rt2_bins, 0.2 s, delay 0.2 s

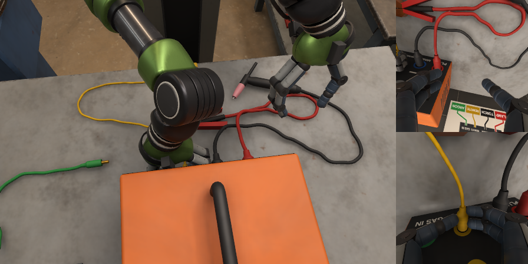R 499 -54 59, 21 25 -94, -6 97 24, 11, tips 0 -14 128, 12 14 132, -12 15 132. L 422 174 174, 42 -6 -90, -8 99 -10, 70, tips 0 44 145, 12 -43 145, -12 -43 145. Base. Camera 641 -65 617, -39 8 -92, 14 99 3

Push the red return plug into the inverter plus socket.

0 123 123 139 124 123 135 179 128 116 129 128 138 128 128 137 128 128 128 128 128 128 128 114 128 128 128 128 128 128 128 128 128 128 128 128
